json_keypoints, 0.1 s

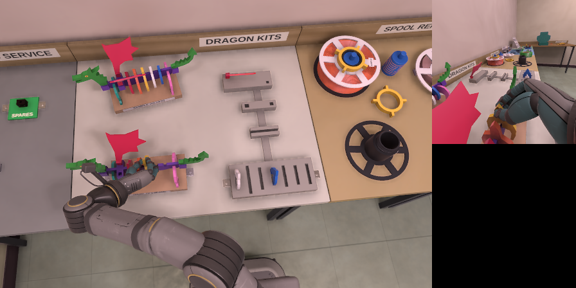R 494 274 144, 74 -5 -68, -5 -100 1, 2, tips 13 32 104, 18 46 106, 4 47 105. Base. Camera 213 139 981, 35 -6 -93, -11 -99 3
{"arm": {"points": [405.3, 279.3, 224.6, 494.3, 284.5, 143.5, 493.1, 262.7, 143.8], "thumb": [12.8, 32.2, 104.4], "index": [17.8, 46.1, 105.8], "middle": [3.8, 47.1, 105.2]}, "base": [0.0, 0.0, 0.000]}

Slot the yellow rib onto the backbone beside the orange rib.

{"arm": {"points": [405.0, 279.3, 214.5, 493.6, 283.7, 133.0, 492.6, 263.7, 133.3], "thumb": [14.8, 49.2, 98.0], "index": [17.2, 33.9, 101.0], "middle": [3.2, 41.9, 103.1]}, "base": [-0.1, 0.1, 0.000]}
